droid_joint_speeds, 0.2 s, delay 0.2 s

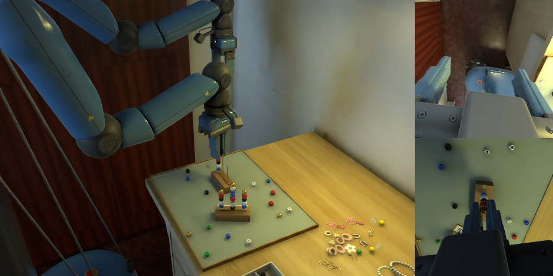R joints -14 12 94 0 -106 -96, 493 -110 99, 0 0 -100, 94 34 0, 11. L joints -1 38 70 0 -108 1, 645 204 197, 0 0 -100, 0 -100 0, 94. Torso joints 704. Base. Camera 141 -957 695, 30 80 -51, 93 -37 -3

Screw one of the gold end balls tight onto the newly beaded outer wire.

[0.00, 0.00, 0.00, 0.00, 0.00, 2.08, 0.91, 0.00, 0.00, 0.00, 0.00, 0.00, 0.00, 0.00, 0.000, 0.000, 0.000, 0.00]
